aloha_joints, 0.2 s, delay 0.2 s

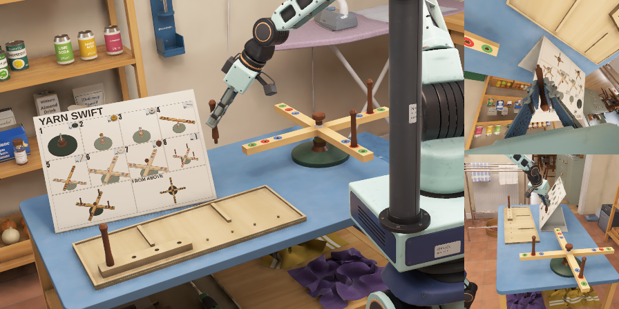R joints 12 41 46 100 -20 19 -21, 589 321 1036, 32 50 -81, -83 55 0, 13. Torso joints 411. Camera -1073 648 1677, 89 -19 -40, -25 -96 -9
[0.211, 0.715, 0.803, 1.747, -0.350, 0.333, -0.367, 0.09, 0.411]

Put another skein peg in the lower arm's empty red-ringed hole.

[0.185, 0.687, 0.640, 1.650, -0.315, 0.339, -0.226, 0.00, 0.411]
